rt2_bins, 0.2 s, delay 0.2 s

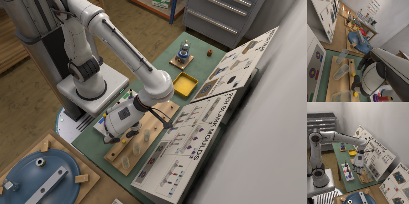R 442 -164 51, -4 -4 -100, -49 -87 5, 10, tips 25 44 155, 25 89 157, 9 62 105, -14 57 94, -30 55 84. Camera 673 -351 802, -27 45 -85, 81 58 6

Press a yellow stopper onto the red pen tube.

0 128 127 118 127 127 128 236 128 128 128 128 128 128 128 128 128 128 128 128 128 128 128
